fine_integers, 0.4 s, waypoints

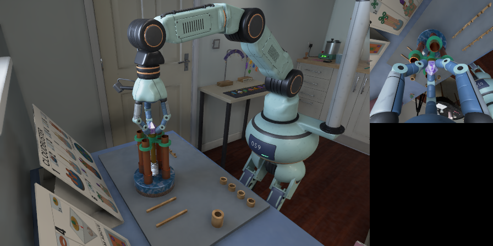R 622 -9 216, 0 0 -100, -98 -22 0, 19, tips 0 -17 146, 15 9 147, -16 8 147. Base. Camera 896 515 509, -54 -72 -43, -80 60 1
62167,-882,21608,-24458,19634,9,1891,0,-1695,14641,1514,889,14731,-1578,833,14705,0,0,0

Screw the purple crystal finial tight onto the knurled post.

62180,-904,21627,-24487,19606,5,3740,0,-2548,14686,2282,1363,14688,-2389,1275,14610,-3,-2,0
